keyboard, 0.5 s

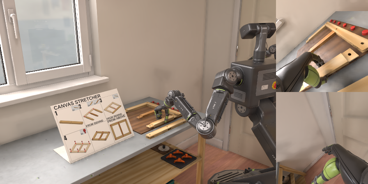R 841 423 2021, -79 61 1, 17 20 96, 96, tips 15 -12 123, 21 106 124, 4 106 125, -13 107 122, -28 104 102. L 143 688 1578, -1 100 0, 68 0 -73, 30, tips 15 -23 124, 24 -68 126, 6 -69 125, -10 -42 56, -22 -42 51. Base. Camera 712, -1 30 95, 100 2 0

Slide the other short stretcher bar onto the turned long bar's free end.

L> d10 w10 q1 x15
